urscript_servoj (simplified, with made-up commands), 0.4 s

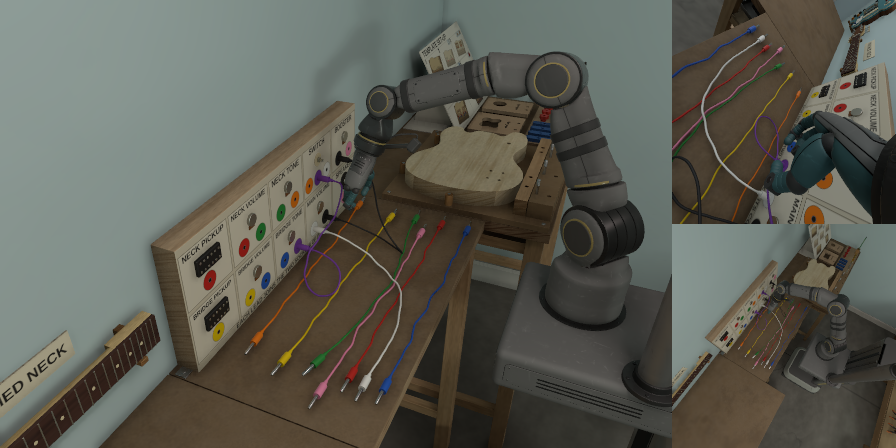R joints 40 26 37 91 6 54 -94, 523 -38 178, 17 -32 -93, 21 94 -28, 15, tips 14 20 91, 14 59 91, 6 36 62. Torso joints 588. Base. Camera 101 939 797, 37 -76 -53, -90 -43 -2
servoj([0.6948, 0.4575, 0.6468, 1.5925, 0.0967, 0.9436, -1.6321])
rq_move(207)
set_thumb([0.014, 0.020, 0.091])
set_index([0.014, 0.059, 0.091])
set_middle([0.006, 0.036, 0.062])
set_torso([0.588])
set_base([0.000, 0.000, 0.0000])

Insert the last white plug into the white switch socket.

servoj([0.6621, 0.4666, 0.6491, 1.4777, 0.1797, 1.0907, -1.4510])
set_index([0.013, 0.059, 0.091])
